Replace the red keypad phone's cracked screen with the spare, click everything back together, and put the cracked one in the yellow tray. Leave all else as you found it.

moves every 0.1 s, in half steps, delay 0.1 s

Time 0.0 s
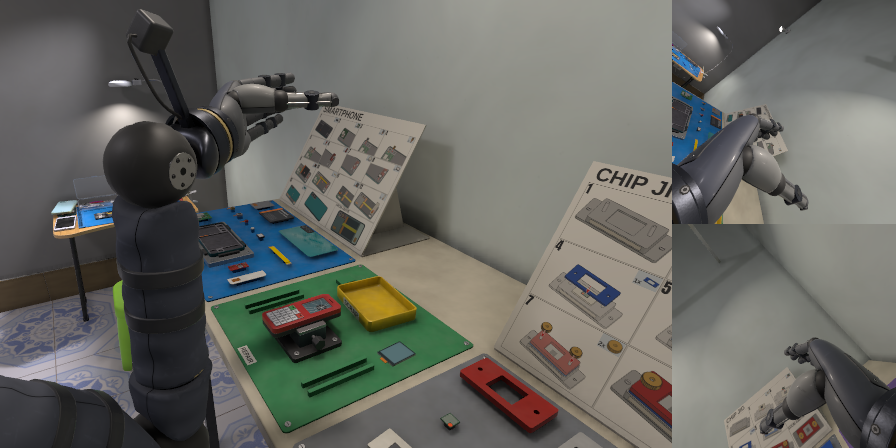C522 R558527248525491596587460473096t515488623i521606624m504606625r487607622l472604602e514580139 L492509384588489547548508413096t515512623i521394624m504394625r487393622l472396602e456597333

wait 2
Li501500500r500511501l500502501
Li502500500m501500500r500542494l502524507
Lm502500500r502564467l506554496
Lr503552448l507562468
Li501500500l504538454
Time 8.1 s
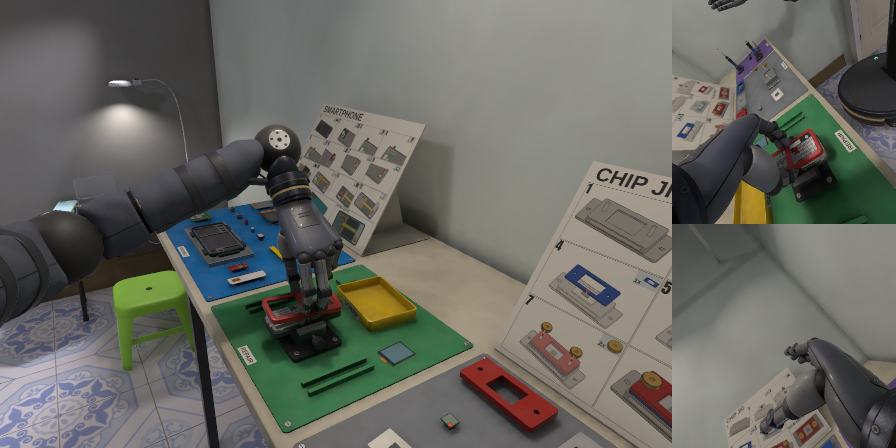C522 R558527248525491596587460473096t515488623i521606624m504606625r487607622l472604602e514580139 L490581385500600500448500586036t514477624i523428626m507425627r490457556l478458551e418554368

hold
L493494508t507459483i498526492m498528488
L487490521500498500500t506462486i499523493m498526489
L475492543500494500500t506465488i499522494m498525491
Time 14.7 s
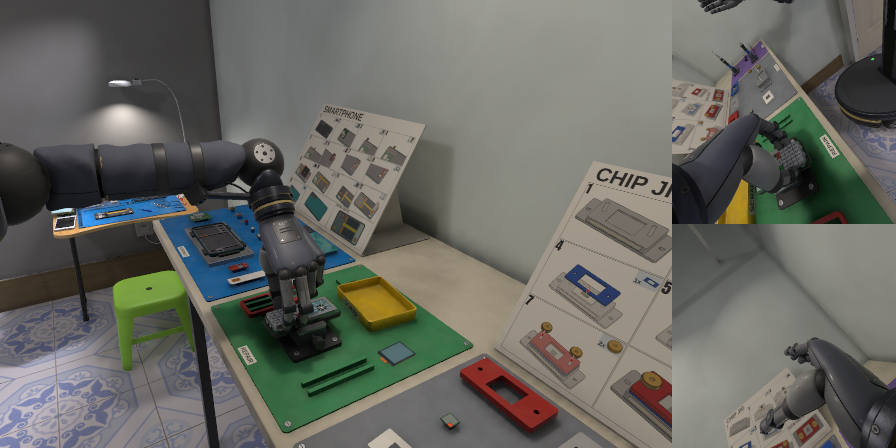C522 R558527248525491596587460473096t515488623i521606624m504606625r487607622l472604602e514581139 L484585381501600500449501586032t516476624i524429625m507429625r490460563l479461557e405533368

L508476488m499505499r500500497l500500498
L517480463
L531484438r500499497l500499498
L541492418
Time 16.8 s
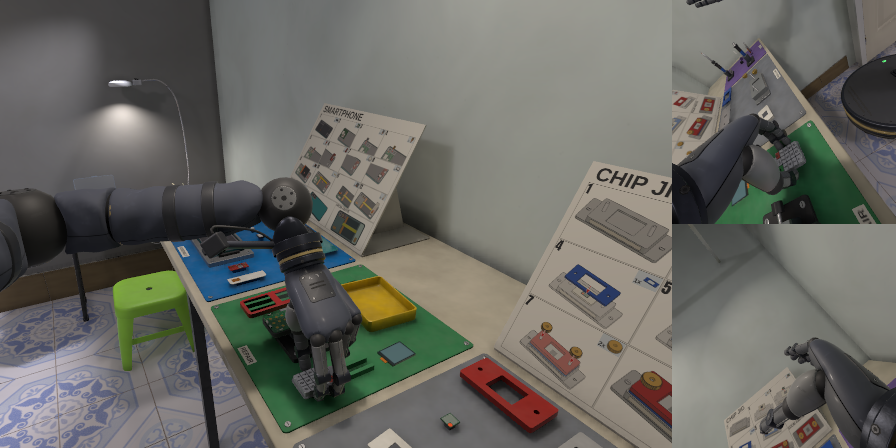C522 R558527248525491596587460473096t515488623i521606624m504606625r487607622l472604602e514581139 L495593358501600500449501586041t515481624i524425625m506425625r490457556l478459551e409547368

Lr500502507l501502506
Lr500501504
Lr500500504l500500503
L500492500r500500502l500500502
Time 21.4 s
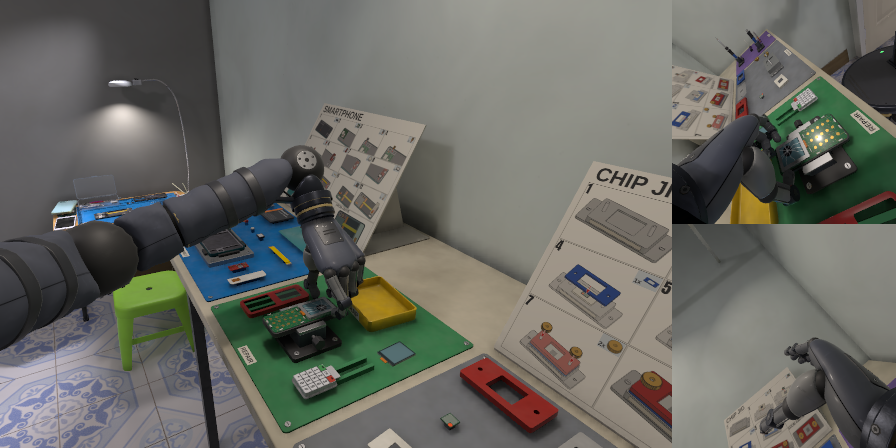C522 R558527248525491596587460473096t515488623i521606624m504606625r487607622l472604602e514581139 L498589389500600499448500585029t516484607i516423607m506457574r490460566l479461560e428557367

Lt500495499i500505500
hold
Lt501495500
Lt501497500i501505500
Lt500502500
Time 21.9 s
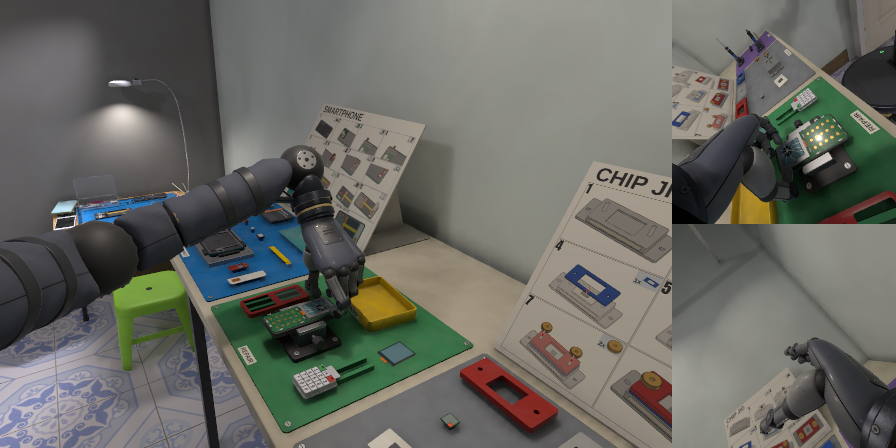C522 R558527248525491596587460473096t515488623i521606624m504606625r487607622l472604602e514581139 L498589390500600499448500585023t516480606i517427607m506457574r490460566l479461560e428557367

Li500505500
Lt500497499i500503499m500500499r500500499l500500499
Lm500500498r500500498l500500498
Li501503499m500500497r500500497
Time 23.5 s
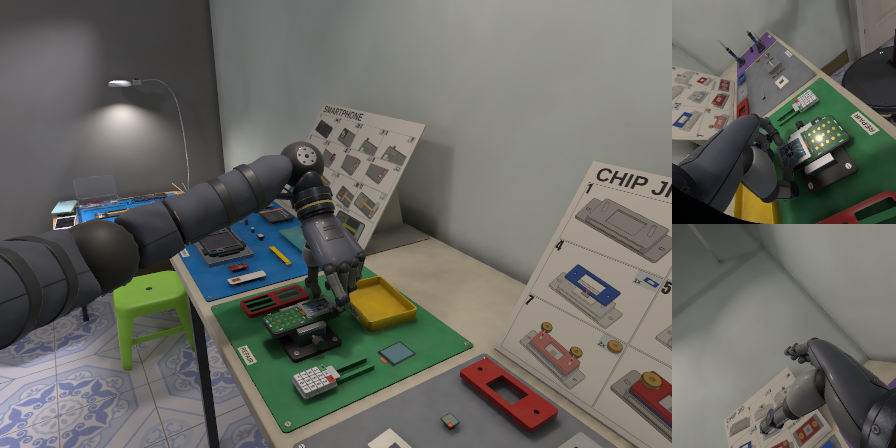C522 R558527248525491596587460473096t515488623i521606624m504606625r487607622l472604602e514581139 L498588390500600499448500585021t517479607i517430608m506457568r490458560l479460554e428557367

L500494500t500487495i502514494m500499498r500500499
L500494500
L498494499t501485494i503515493r500500499l500499499
L498494499
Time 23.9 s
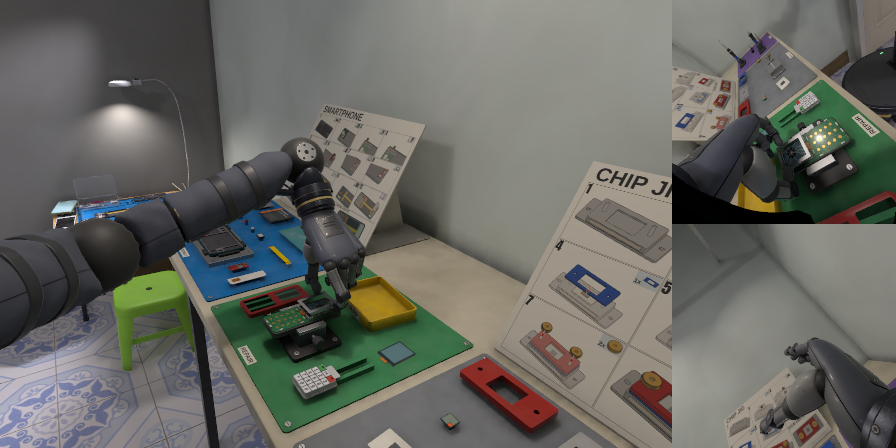C522 R558527248525491596587460473096t515488623i521606624m504606625r487607622l472604602e514581139 L498586389500600499448500585022t517479607i517430608m506455566r490458559l479460554e429556367

hold
Lt501483494i503517492m500500499r499499498l500500499
hold
hold
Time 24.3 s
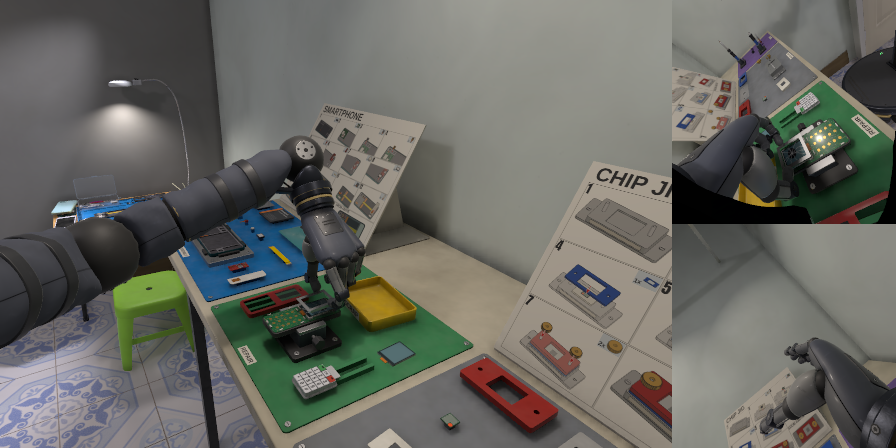C522 R558527248525491596587460473096t515488623i521606624m504606625r487607622l472604602e514581139 L498586389500600499448500585022t517479607i518430608m506455565r490458557l478459552e429556367

L504492493t501482493i502518492m500500498l500500499
L511484483t501484494i502516493r500499499
L524484459t501485495i502515494
L538490436t501487495i502514494
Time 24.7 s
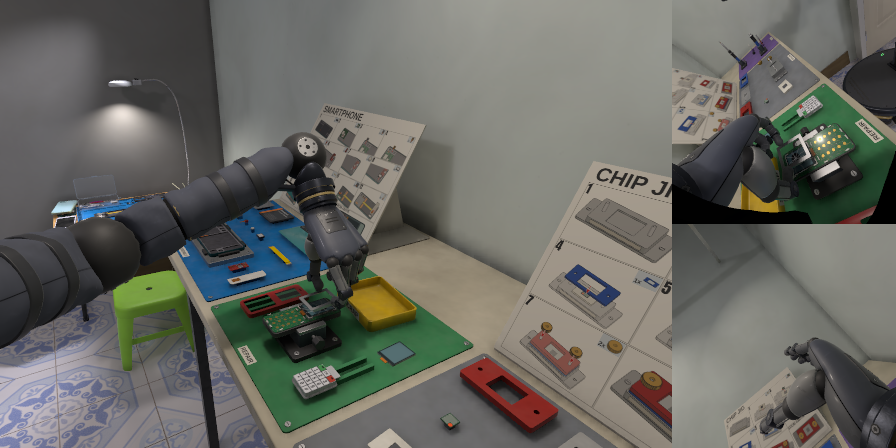C522 R558527248525491596587460473096t515488623i521606624m504606625r487607622l472604602e514581139 L500584387500600499448500585022t517479607i518430608m506455563r490457557l478459552e429556367

L547500420502500499500t500487495i501513494e503512497
L547512418t500488496i501512495l501499499
L535538437
L521562463t500489496
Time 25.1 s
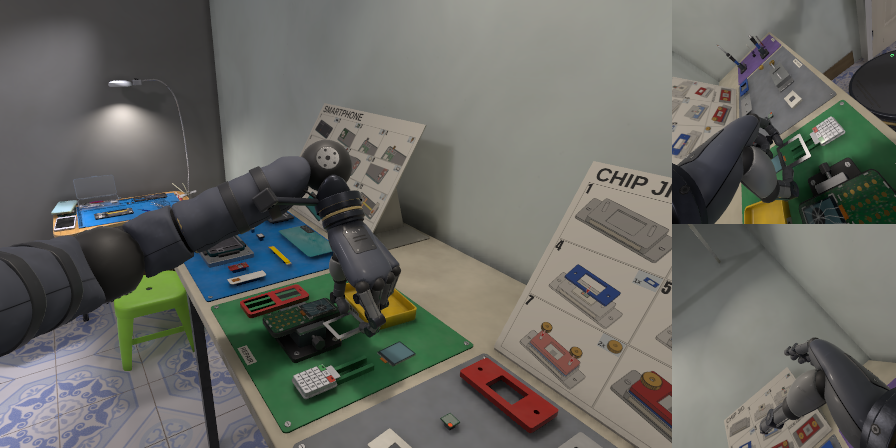C522 R558527248525490596587460473096t515488623i521606624m504606625r487607622l472604602e514581139 L510587369500600501448499585022t517479607i517430608m506455563r490457556l478458551e431561366

L509562484
L504544495
L500526500i502511496
L500514500
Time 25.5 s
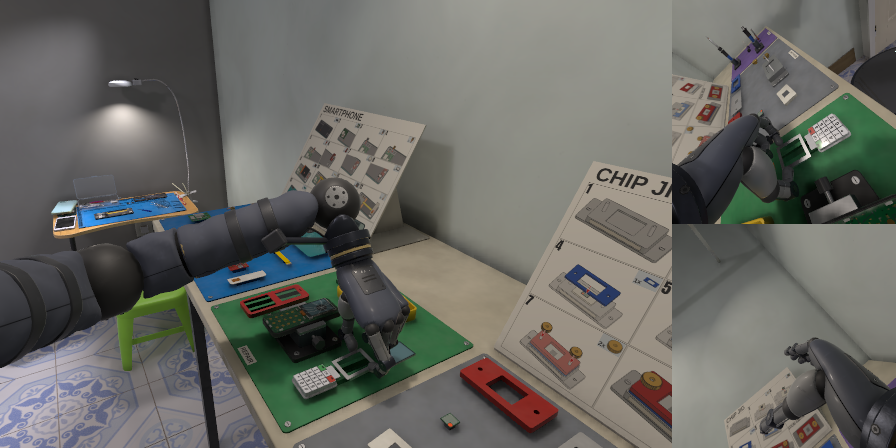C522 R558527248525491596587460473096t515488623i521606624m504606625r487607622l472604602e514581139 L512597367500600500448500585022t517479607i517430609m506455563r490457556l478458551e430564365

hold
Li501511495
hold
hold
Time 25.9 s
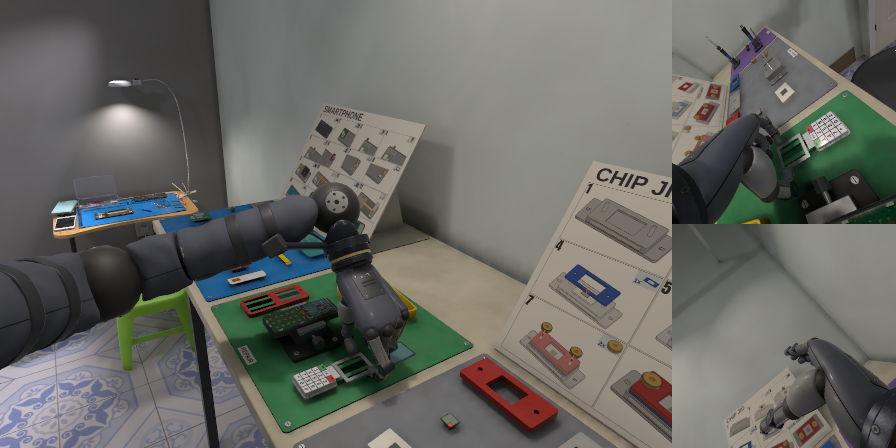C522 R558527248525491596587460473096t515488623i521606624m504606625r487607622l472604602e514581139 L512597367500600500448500585022t516479607i517429608m506455563r490457556l478458551e430565365

Lt500495498i501506498
Lt500499500i501500500
Lt500502500i501499500
Lt500503500i500497500
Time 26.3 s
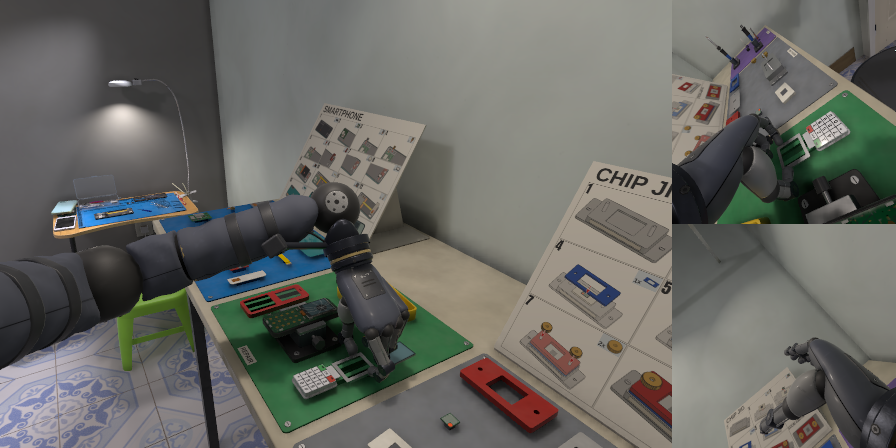C522 R558527248525491596587460473096t515488623i521606624m504606625r487607622l472604602e514581139 L512597367500600500448500585022t517479607i518429608m506455563r490457556l478458551e430565365

Lt499505500i499495500
Lt499505501i499493500m500501503r500501502l500501501
Lt500502500m500500506r500502506l501503503
Li499497499m500501507r500501504l500501504
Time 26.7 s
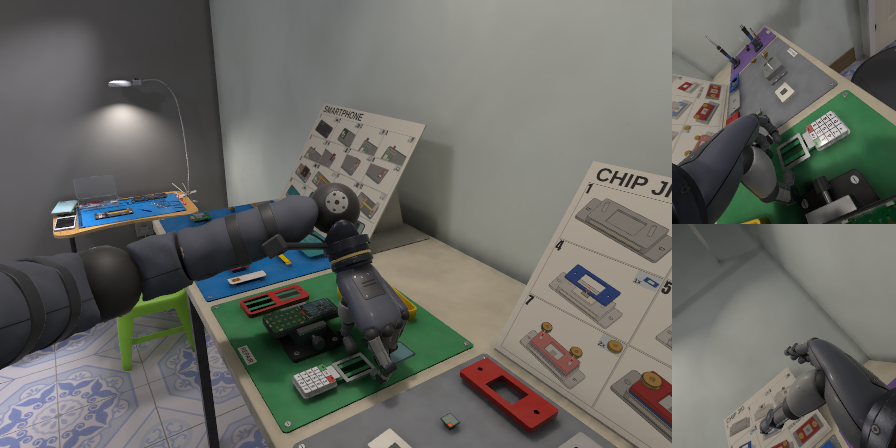C522 R558527248525491596587460473096t515488623i521606624m504606625r487607622l472604602e514581139 L512598367500600501448500585030t516485608i517423608m506456565r490457557l478458551e430565365

Lm500500506r500503504l500501503
Lm500500505r500502504l500501505
L500498500
L500492500i500501500m500500502r500499503l501501504
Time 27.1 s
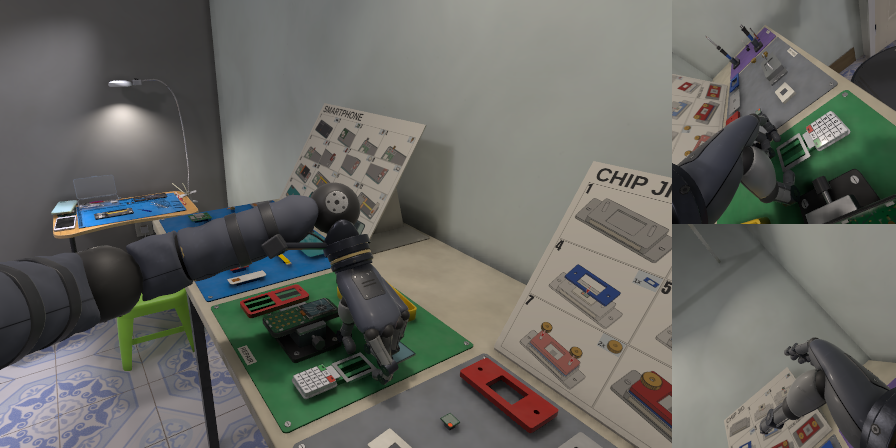C522 R558527248525491596587460473096t515488623i521606624m504606625r487607622l472604602e514581139 L512598367500600501448500585031t516484607i516422608m506456573r490460563l478461557e430565365

L500482500r500500502
L500474500r500500501
L494458505
L488438513
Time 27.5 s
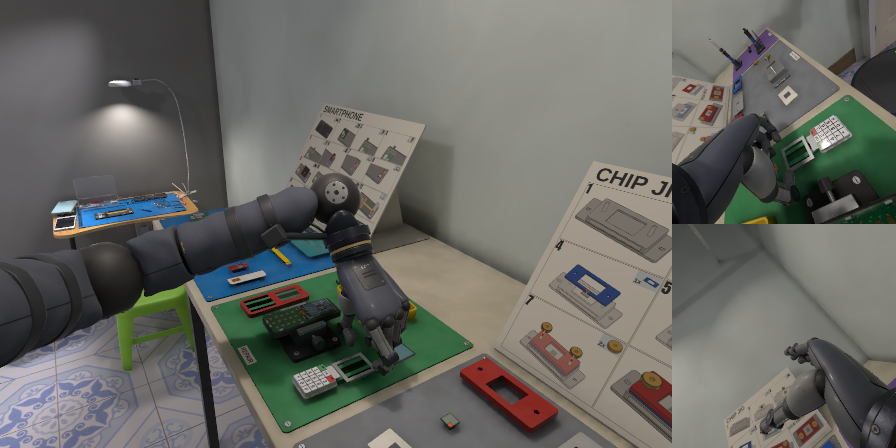C522 R558527248525491596587460473096t515488623i521606624m504606625r487607622l472604602e514581139 L512593367500600501448500585030t516484607i516422608m506456574r490460566l479461559e430564365

L473440534
L453464561500502500500
L443488575
L443500575
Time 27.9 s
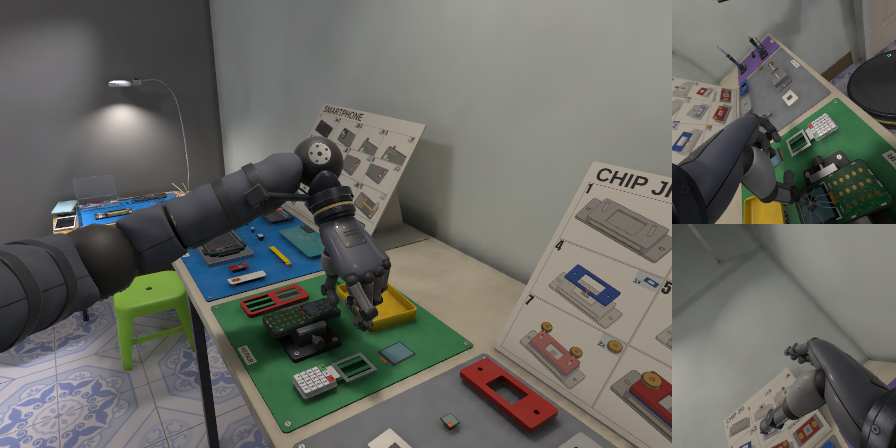C522 R558527248525491596587460473096t515488623i521606624m504606625r487607622l472604602e514581139 L504583377501600501449500586030t516484607i516422608m506456574r490460566l479461559e428558367

L455508560
L473514536
L487514515
hold
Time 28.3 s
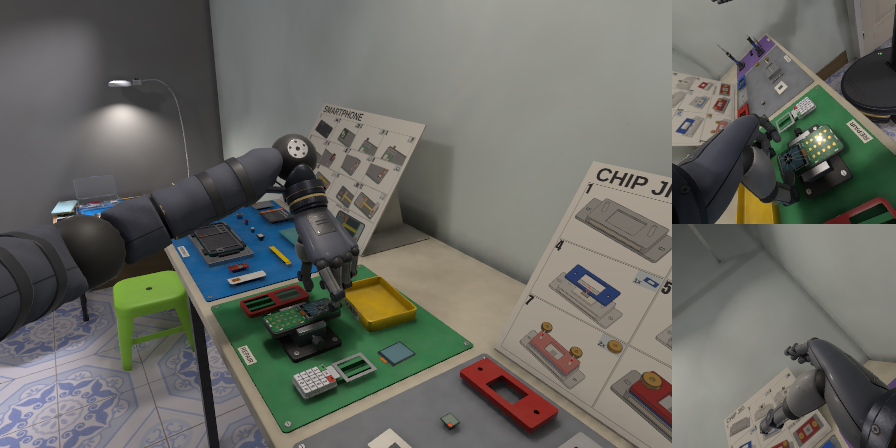C522 R558527248525491596587460473096t515488623i521606624m504606625r487607622l472604602e514581139 L495585388501600500449500586030t516484607i516422608m506456574r490460566l479461559e424556368

hold
L500500500
hold
L500504500i500501500
L501512498499500502500t500496500i501504499m500500499r500499499l500499499
L501518498t499499500i500501500m500500501r500499500l500499500
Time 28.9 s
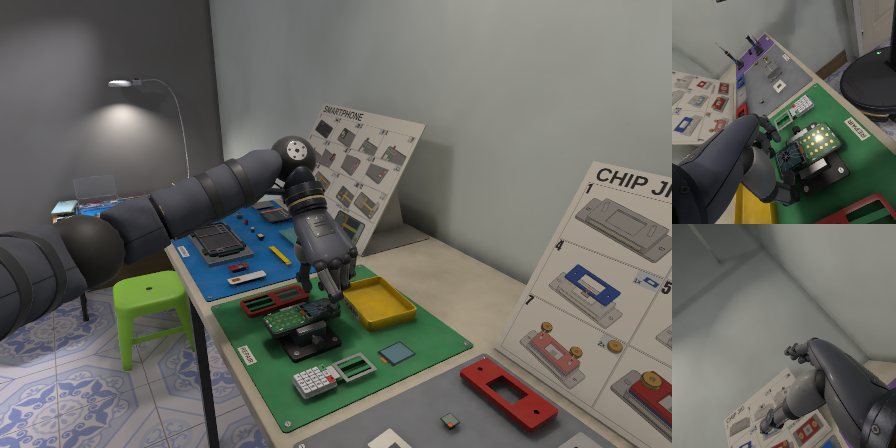C522 R558527248525491596587460473096t515488623i521606624m504606625r487607622l472604602e514581139 L495586388500600501449500586030t516484607i516423608m506456574r490460566l479461559e424556368

L500518500t500496499i501504499m500500499r500500499l500500499
L499514502t500500499i500499500m500500501r500500501l500500501
hold
Lr500500501
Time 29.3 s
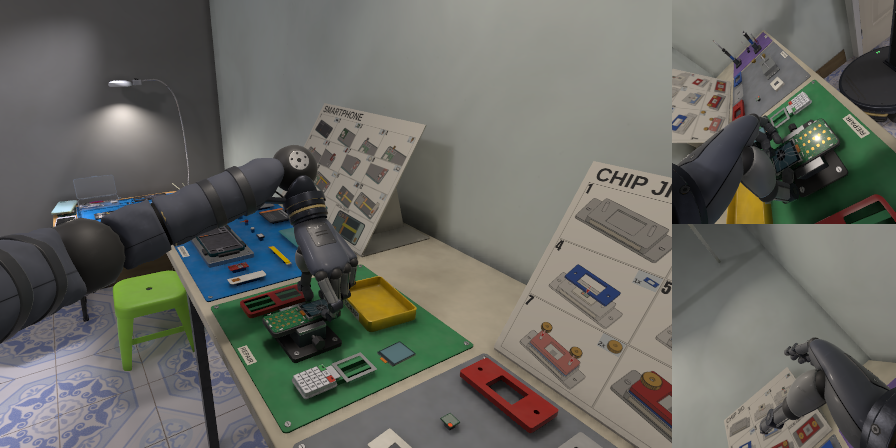C522 R558527248525491596587460473096t515488623i521606624m504606625r487607622l472604602e514581139 L495589388500600500449500586025t516481607i517426607m506456573r490460565l478461559e424557367

Lt500501500
hold
Lt500495500i500504501
hold
Li500505500
Lt500501500i500501500
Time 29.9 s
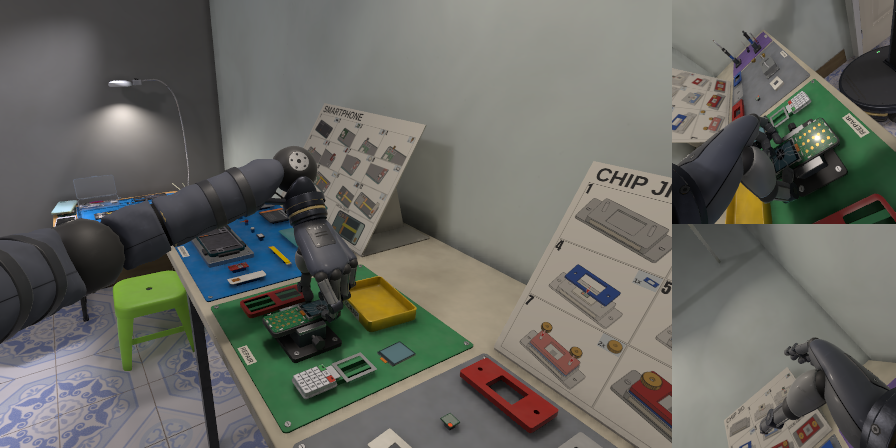C522 R558527248525491596587460473096t515488623i521606624m504606625r487607622l472604602e514581139 L495590388500600500449499586024t516481607i516426608m506456574r490460566l478461560e424557367

Lt500498499i500503499m500500499r500500499l501500499
Lt500496498i501505498m500500497r500500497l501500497
Lt500494498i501506498
L500500500t500498499i500503499m500500497r500500497l501500497
Lt501497500i501503500m500500497r500500497l500500498
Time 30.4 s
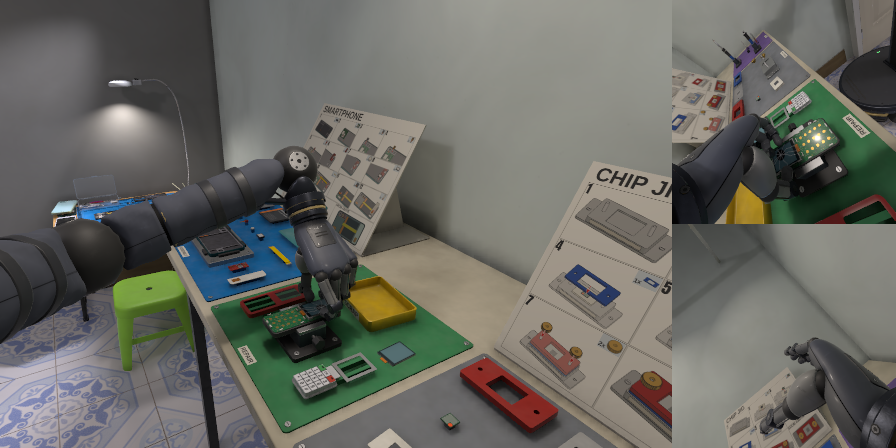C522 R558527248525491596587460473096t515488623i521606624m504606625r487607622l472604602e514581139 L495589388500600500449500586019t516477605i517431606m506456572r490460564l479461557e424557367

Lt501496500i501504500m500500497l500500498
L500498500t501495499i501505499m500500497r500500497l500500498
L500494500t500494499i500506499m500500497l501499498
L500486500t500494498m500500497r500499497l501499498
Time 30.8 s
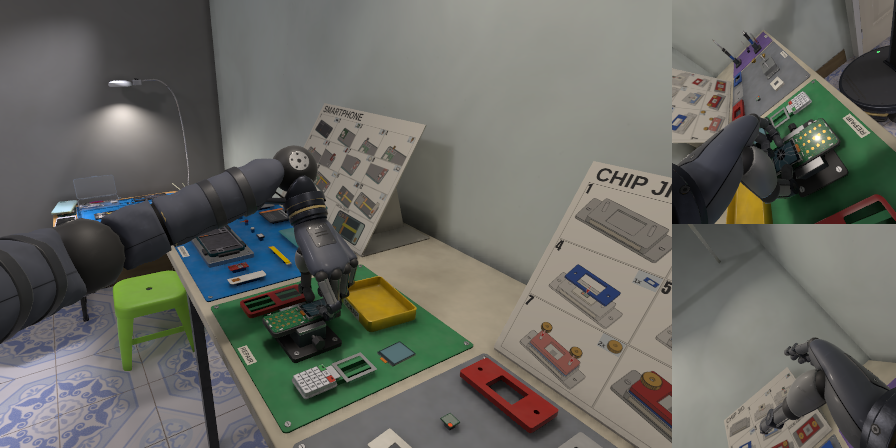C522 R558527248525491596587460473096t515488623i521606624m504606625r487607622l472604602e514581139 L495589388500600500449500586017t517476606i518432607m506456568r490460560l479461554e424557367

L502478501498498499500i501507498m500500497l500499498
L514474508498492499500m500500497r500499498
L533474522500480500500r500499498l500499498
L547482531500472500500
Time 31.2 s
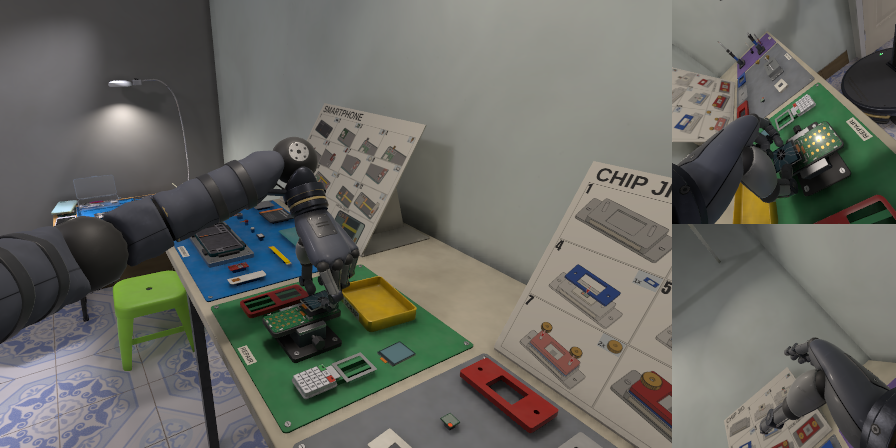C522 R558527248525491596587459473096t515488623i521606624m504606625r487607622l472604602e514581139 L497585389500600500446500584017t517476607i517431608m506456565r490459558l479459552e426556368

L554492535500468500500m500499499r499499499l500499499
L556498537502466501500
L556500537502464501500
L554508537502466499500r500499499
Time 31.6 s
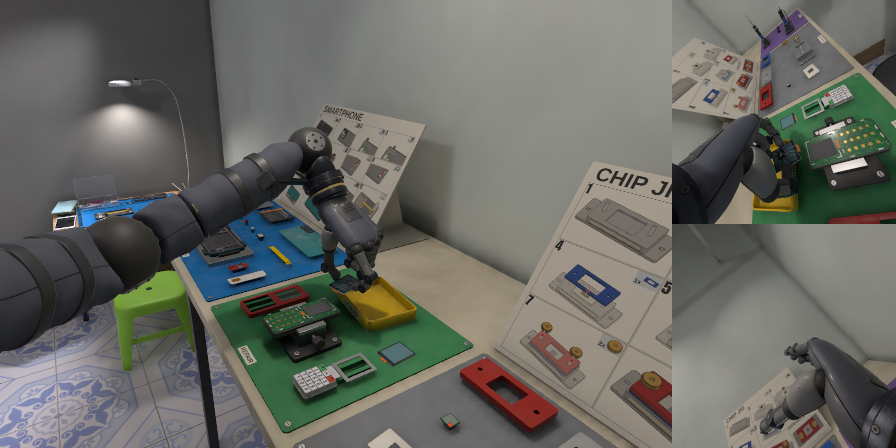C522 R558527248525491596587460473096t515488623i521606624m504606625r487607622l472604602e514581139 L508583396499600499428500570018t517476607i517431608m506455563r490458556l478458551e437555367

L551522534502470499500
L536532525500478500500
L519532514500488500500
L505522504
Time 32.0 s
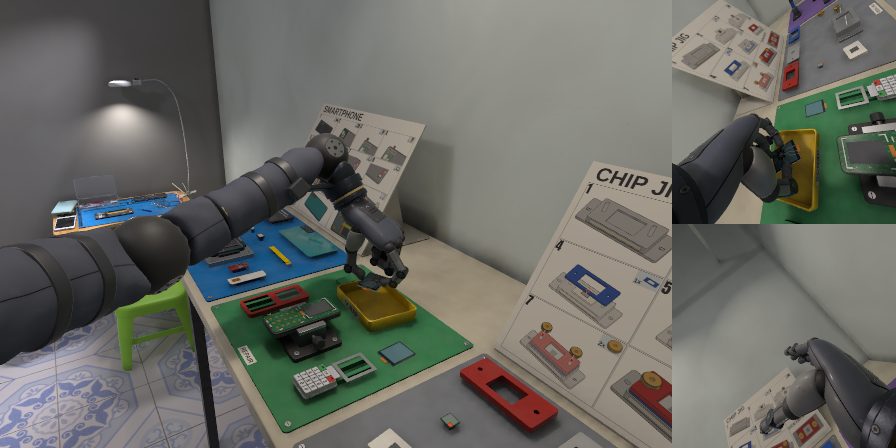C522 R558527248525491596587460473096t515488623i521606624m504606625r487607622l472604602e514581139 L518587403499600499415500552018t517476607i517431608m506455563r490457556l478458551e446555365

L500510500502498499500
hold
hold
L499512502
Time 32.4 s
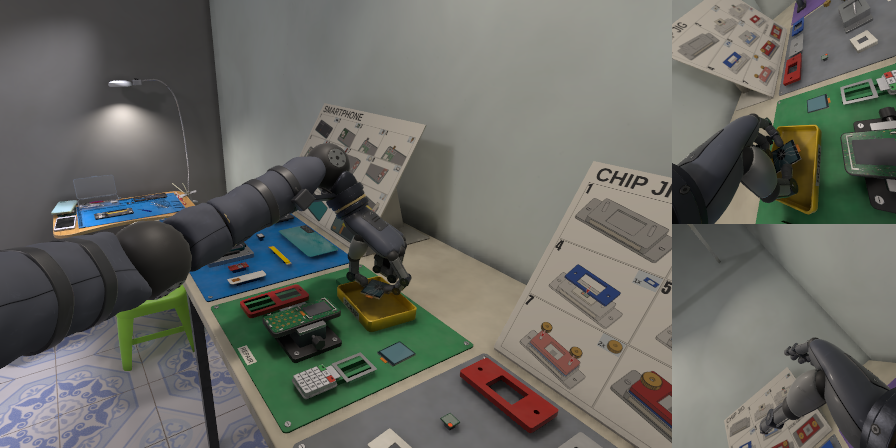C522 R558527248525491596587460473096t515488623i521606624m504606625r487607622l472604602e514581139 L519590404500600500414500550018t517476607i517431608m506455563r490457556l478458551e446556365

L498524501
L498532499
L500532500
L500526500
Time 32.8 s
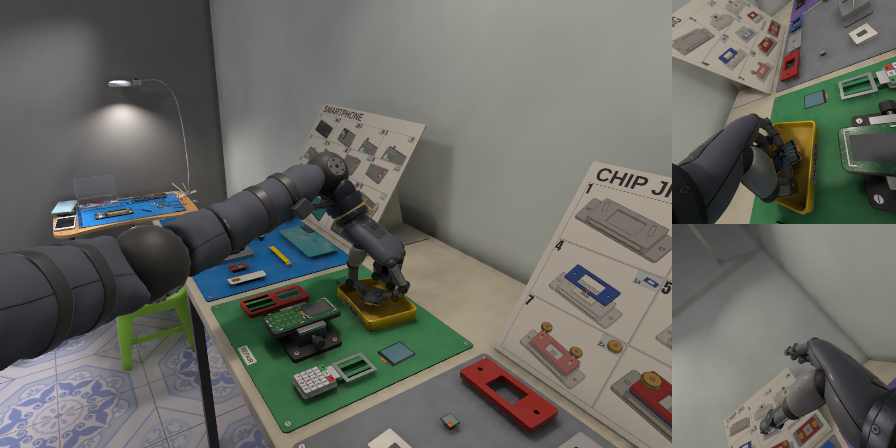C522 R558527248525491596587460473096t515488623i521606624m504606625r487607622l472604602e514581139 L519595404500600500414500550018t517476607i517431608m506455563r490457556l478458551e445559364

L500514500
L500506500
hold
hold
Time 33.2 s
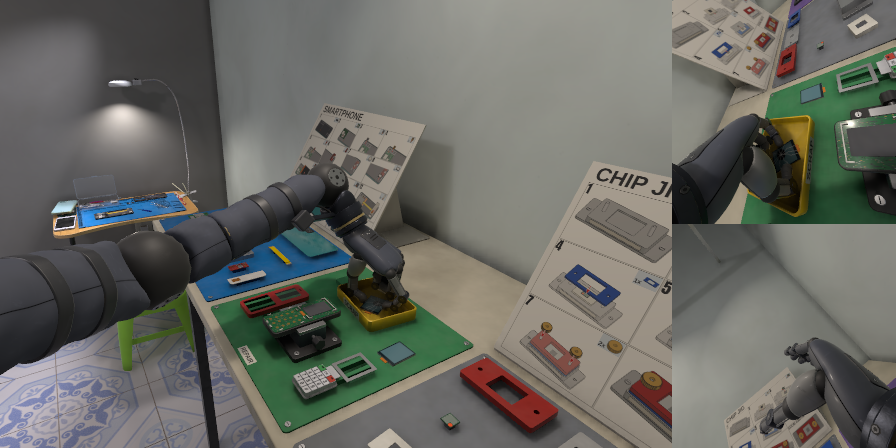C522 R558527248525491596587460473096t515488623i521606624m504606625r487607622l472604602e514581139 L519598404500600500414500550018t517476607i517431608m506455563r490457556l478458551e445559364

hold
Lt500497499i501504498
Lt500500499i500501500
Lt500502500i500498500
Lt499503500i499497500
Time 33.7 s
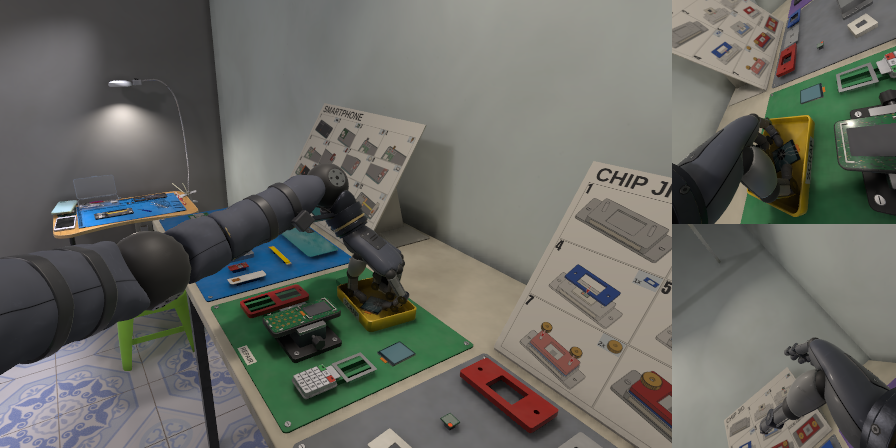C522 R558527248525491596587460473096t515488623i521606624m504606625r487607622l472604602e514581139 L519598404500600500414500550018t517476607i518431608m506455563r490457556l478458551e445559364

Lt499505500i499495500
Lt499505500i499493500m500501503r500501502l500501501
Li499493500m500500506r500503503l501503503
Lt500502500i499494500m500500506r500502506l500501504
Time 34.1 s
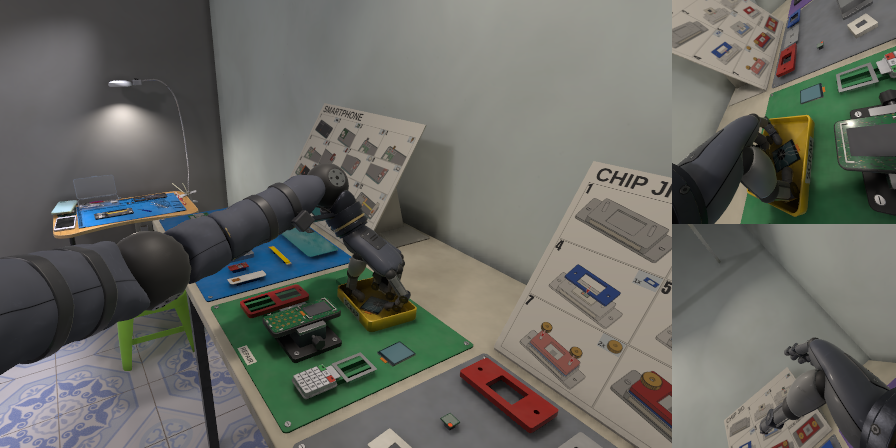C522 R558527248525491596587460473096t515488623i521606624m504606625r487607622l472604602e514581139 L519598404500600500414500550025t516481606i517427608m506455563r490458556l478458551e445559364

L500496500m500500506r500501504l500501503e495492503
L500492500m500501505l500499504
L500482500i500501500m500501504r500500502l501501504
L500472500i500502500m500500503r500500502l501501504
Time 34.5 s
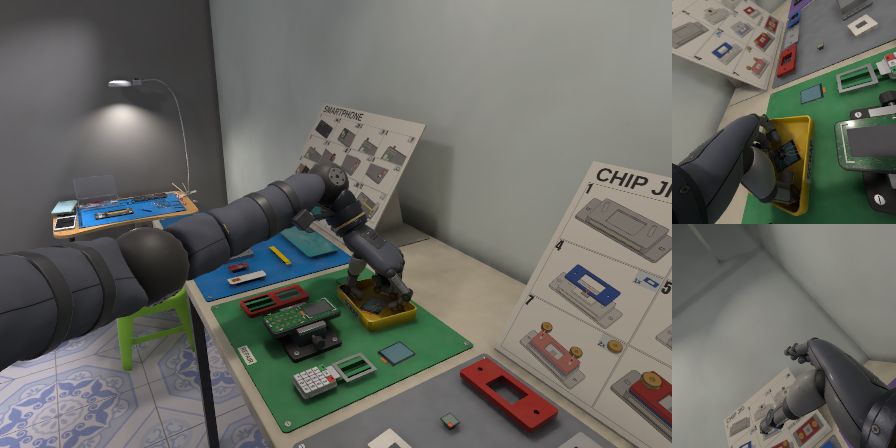C522 R558527248525491596587460473096t515488623i521606624m504606625r487607622l472604602e514580139 L519597404500600500414500550029t516483606i516421608m506456571r490460561l478460555e445558365

L502454494500502500500i500503500r500500502
L503434482500506500500m500500501r500500502
L507436456500512500500r500500502
L512464422500522500500r500500502
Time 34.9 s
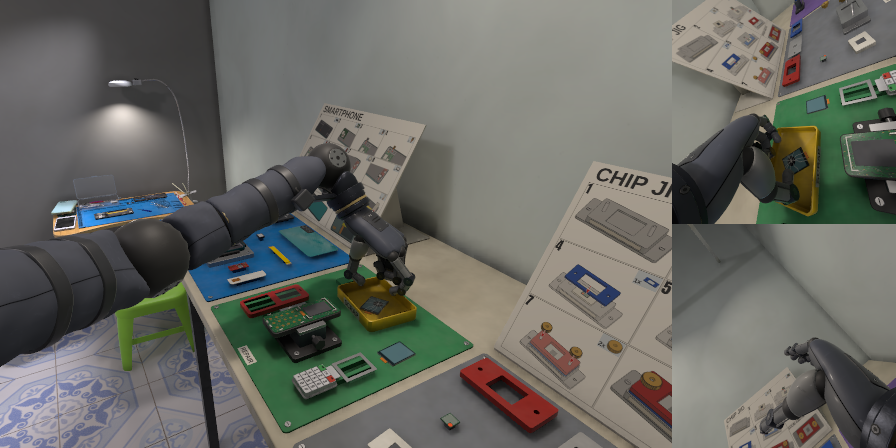C522 R558527248525491596587460473096t515488623i521606624m504606625r487607622l472604602e514581139 L519588402500600500415500552028t516483606i516424608m506456574r490460564l479461559e445555365

L519488399500528500500
L521502394498530499500
L516524409498526499500
L512554439498518499500
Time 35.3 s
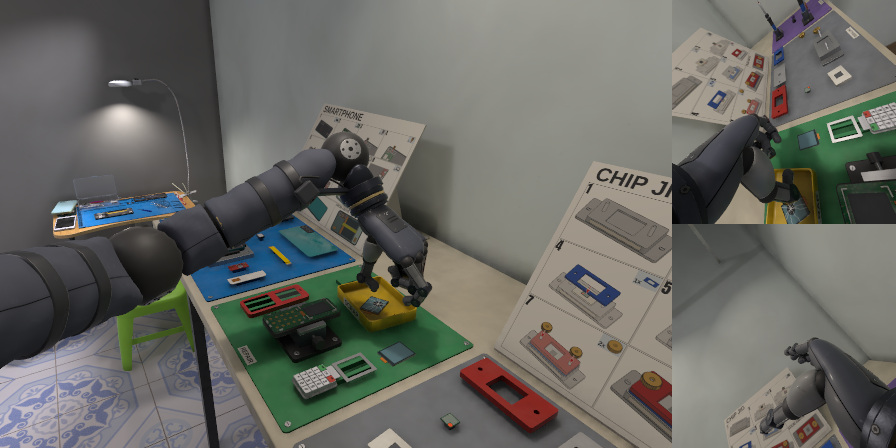C522 R558527248525491596587460473096t515488623i521606624m504606625r487607622l472604602e514581139 L523583383500600501426500567028t516483606i516424608m506456574r490460566l479461559e443559365

L505562468498510499500
L501548488
L501528498500502500500
hold
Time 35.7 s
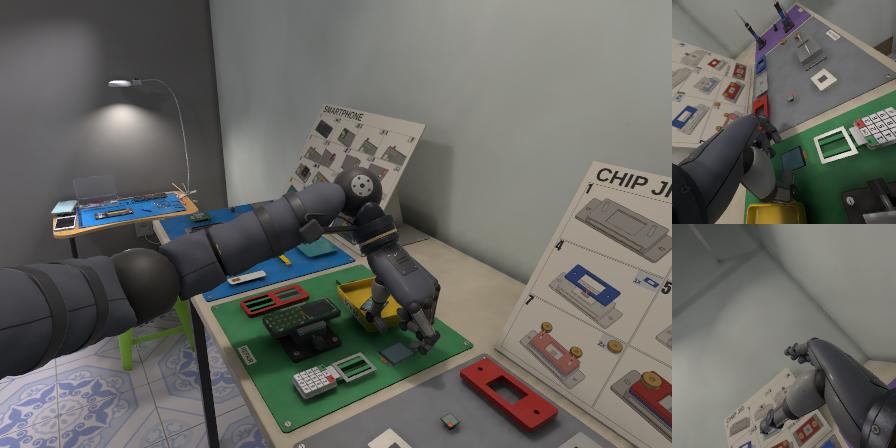C522 R558527248525491596587460473096t515488623i521606624m504606625r487607622l472604602e514580139 L524594374500600500433500574028t516483606i516424608m506456574r490460566l479461559e441565363

L500502500
L500500500
hold
L500504500500498500500
L500512500499494502500
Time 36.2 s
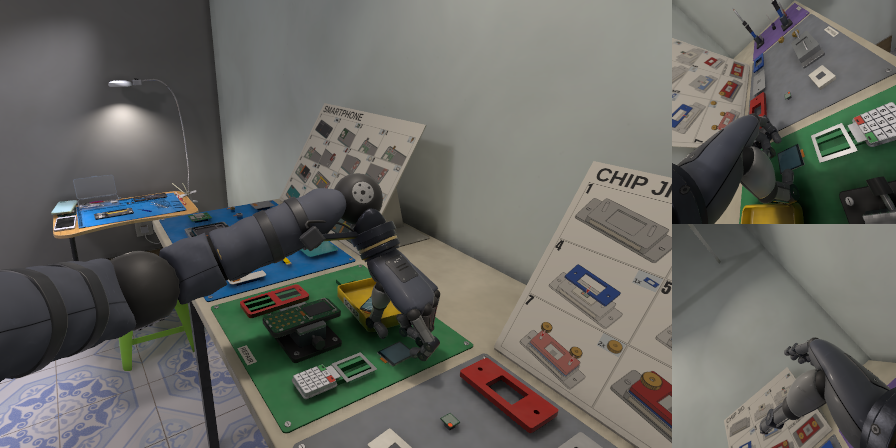C522 R558527248525491596587460473096t515488623i521606624m504606625r487607622l472604602e514580139 L524595374500600500433500574028t516483606i516424608m506456574r490460566l479461559e442565363

L500518500499492502500
L500518500
L500514500e493498502
hold
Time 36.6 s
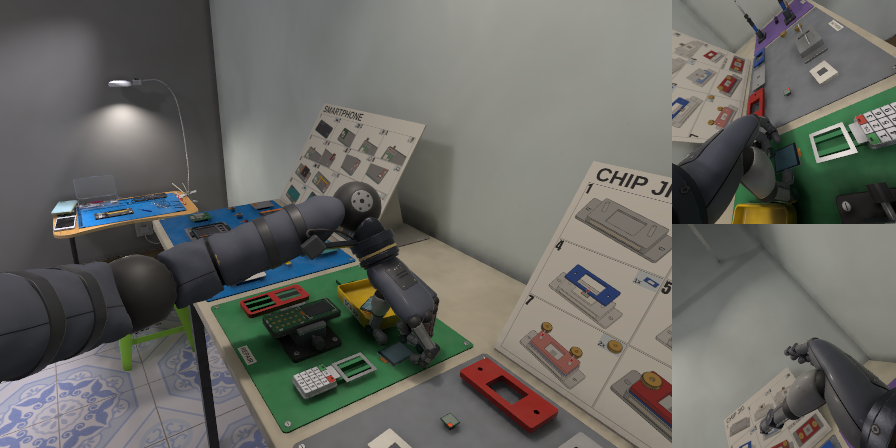C522 R558527248525491596587460473096t515488623i521606624m504606625r487607622l472604602e514581139 L524599374500600500430500571028t516483606i516424608m506456574r490460566l479461559e440566363

hold
hold
Lt501496500i501504500
Lt501495500i501505500
hold
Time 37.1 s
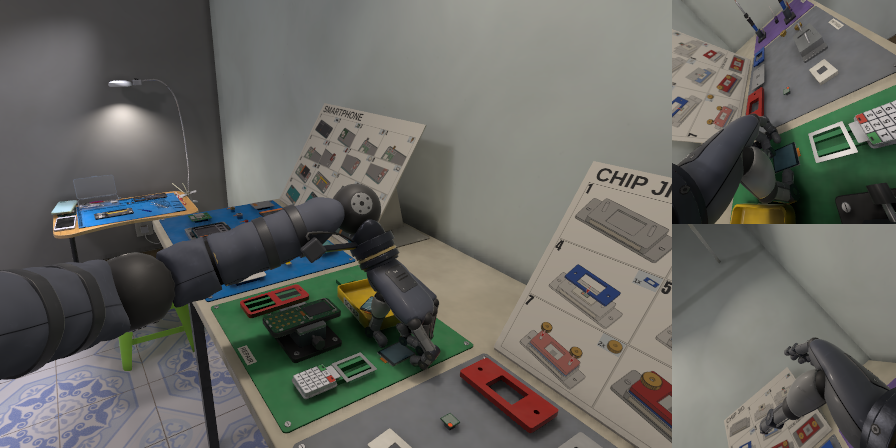C522 R558527248525491596587460473096t515488623i521606624m504606625r487607622l472604602e514581139 L525599374500600500430500571025t516481606i516426607m506456574r490460566l479461559e440566363

Lt500497500i500505501
Li500504501
Li500504501
Lt500504500i501505500
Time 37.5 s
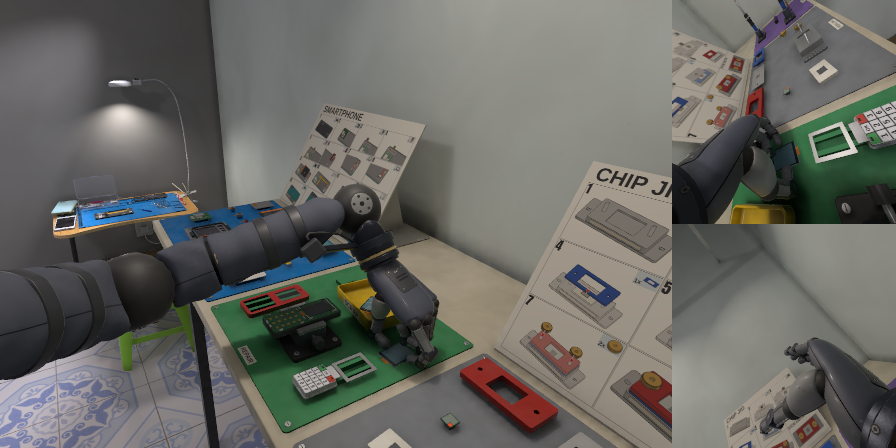C522 R558527248525491596587460473096t515488623i521606624m504606625r487607622l472604602e514581139 L525599374500600500430500571019t517477606i517430608m506456574r490460566l479461559e440566363

Li501505500
Li501505500
Li500505500
Li500505500
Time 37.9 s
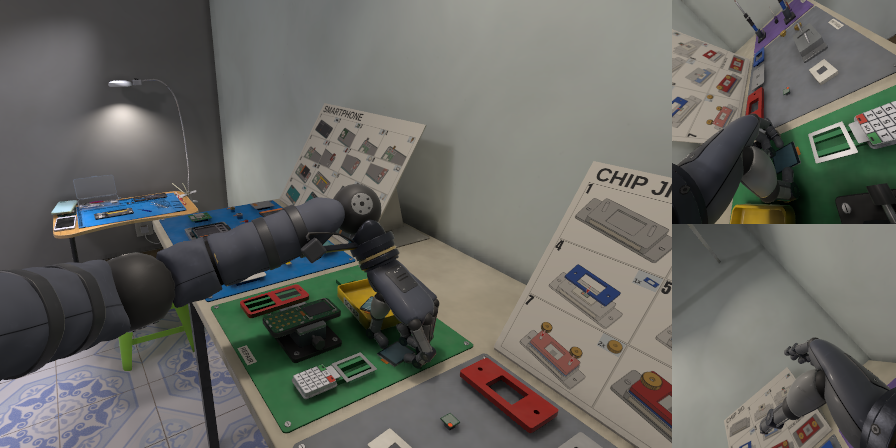C522 R558527248525491596587460473096t515488623i521606624m504606625r487607622l472604602e514581139 L525599374500600500430500571020t517481606i518435607m506457574r490460566l479461559e440566363

Li500502500
Lt500497499i500501499m500500499
Lt500494499i501503498m500500497r500499498l500499498
Lt500493499i501505498r500500497l501500497
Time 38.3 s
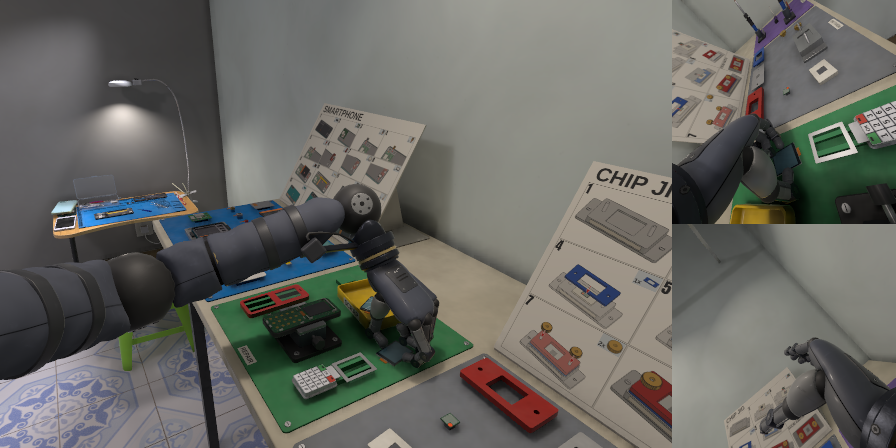C522 R558527248525491596587460473096t515488623i521606624m504606625r487607622l472604602e514581139 L524599374500600500430500571019t517480607i518435607m506457573r490460565l479461559e440566363

L500498500i501507498m500500497l501500497
L500492500m500500497r500500497l501500497
L502482501m500500497r500500497
L500468500t499497497i501508496m500500497l500500498
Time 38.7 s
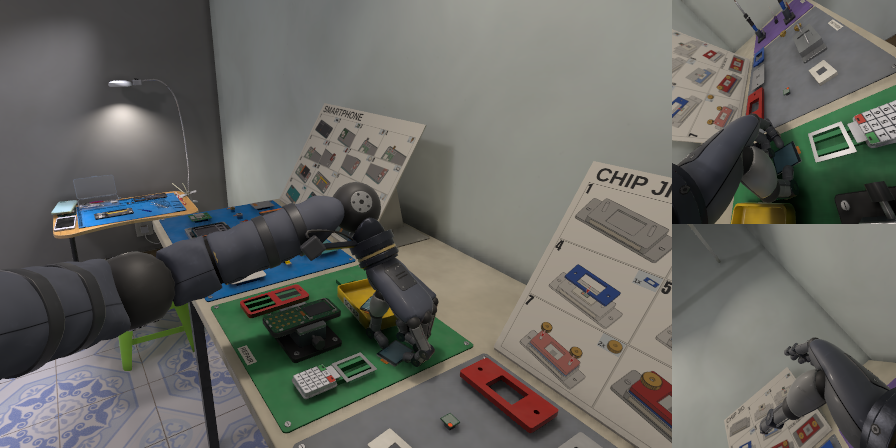C522 R558527248525491596587460473096t515488623i521606624m504606625r487607622l472604602e514581139 L524597374500600500430500572018t517478608i517434609m506456569r490460561l479461555e440565363

L496444501m500500497r500500497l500500498
L486428506
L456440521500506500500m500500497r500499497l500499498
L427464535500512500500
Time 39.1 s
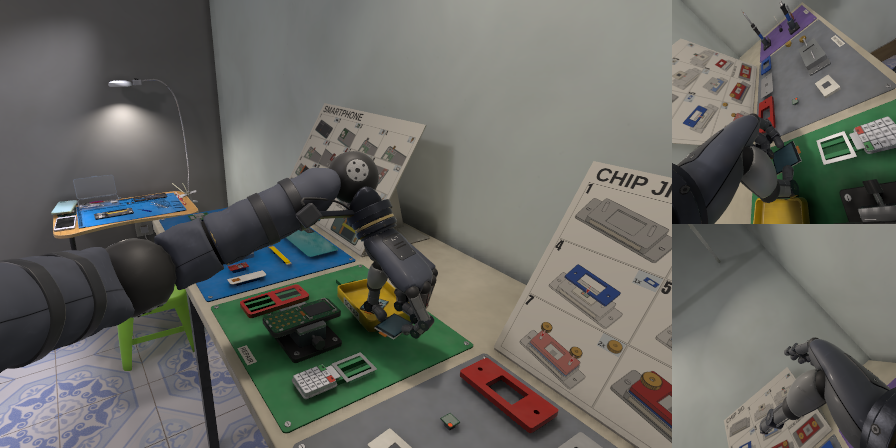C522 R558527248525491596587460473096t515488623i521606624m504606625r487607622l472604602e514581139 L522586375500600500430500572018t517478607i517434609m506456566r490460559l479460553e440562364

L410484542500514500500
L408496544498514499500m500499498r499499499l500499499
L417506540500512500500
L432512532499510502500
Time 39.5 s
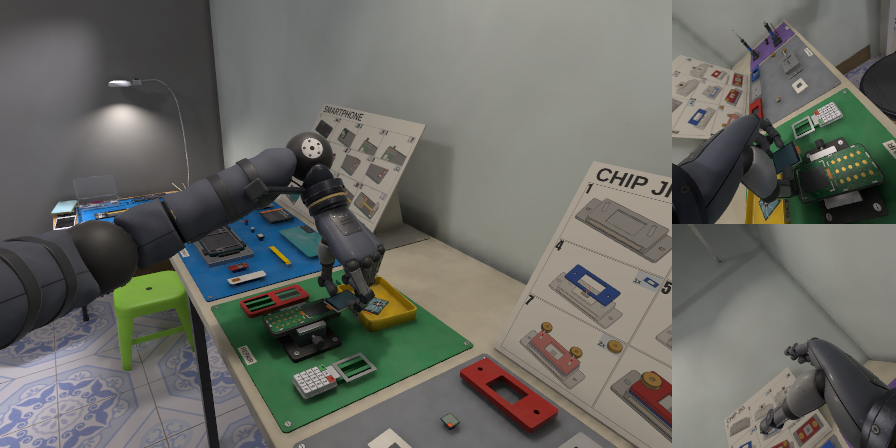C522 R558527248525491596587459473096t515488623i521606624m504606625r487607622l472604602e514581139 L501583385501600500439500579018t517478607i517434609m506456563r490459557l478459552e425556368

L459518517499506502500m500499499r500499499l500499499
L485520508
L498514501
hold
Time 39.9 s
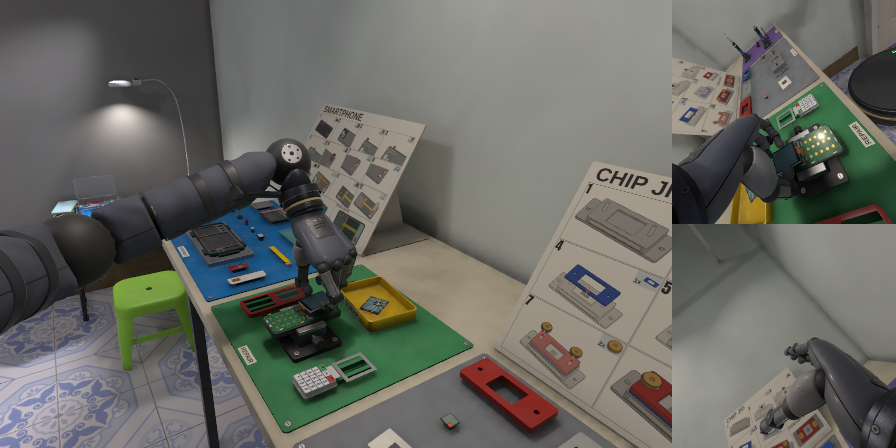C522 R558527248525491596587460473096t515488623i521606624m504606625r487607622l472604602e514580139 L495587388500600500441500581019t517478607i517434609m506455562r490458556l478458551e421555368

hold
hold
L500502500498504501500
L500504500495510503500
L500506500494512505500
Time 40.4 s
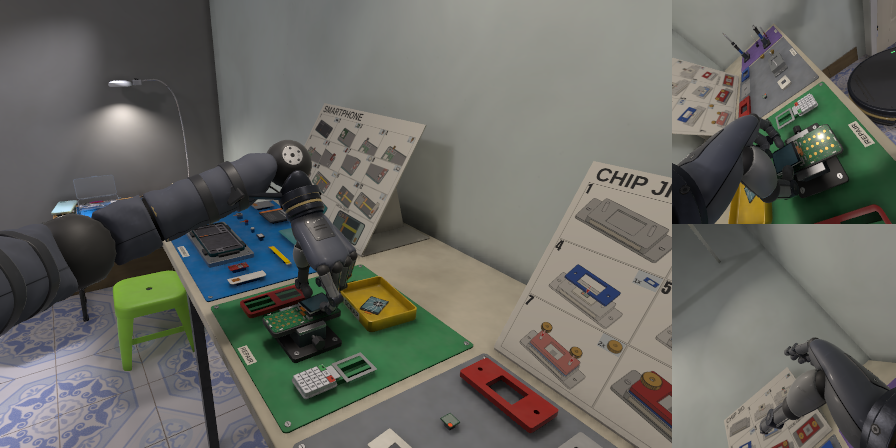C522 R558527248525491596587459473096t515488623i521606624m504606625r487607622l472604602e514581139 L495587388499600499442500581019t517478607i517434609m506455562r490458556l478458551e422556368

L502508499494512505500
L501508498
L500506500499502502500
hold
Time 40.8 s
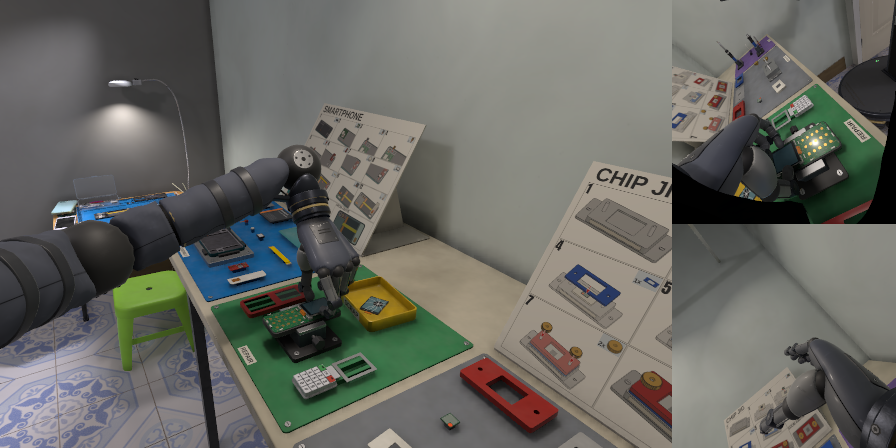C522 R558527248525491596587460473096t515488623i521606624m504606625r487607622l472604602e514581139 L495589387496600496448502586019t517478607i517434609m506455562r490458556l478458551e427557367

L500502500t498497498i502509496r500499500
hold
hold
Lt499498499i501505498
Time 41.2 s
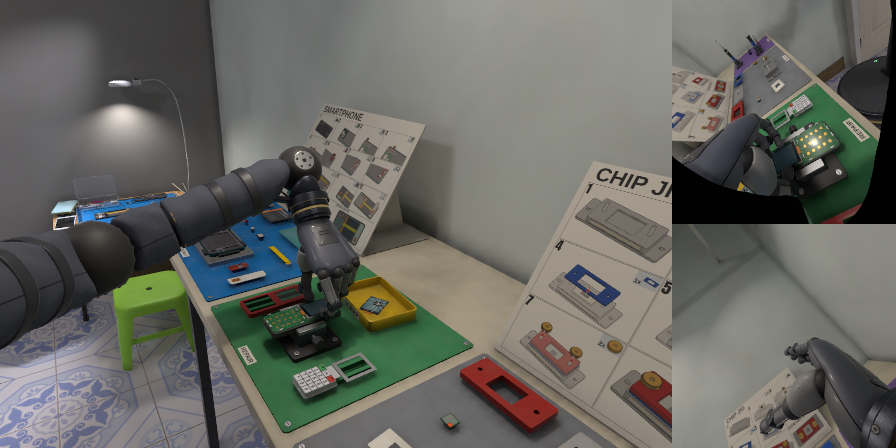C522 R558527248525491596587460473096t515488623i521606624m504606625r487607622l472604602e514580139 L495589387496600496448502586019t517478607i518434609m506455562r490457556l478458551e427557367

Lt501500500i499500500r500501500
Lt500502500i499498500
Lt499503500i499497500
Lt499505500i499496500
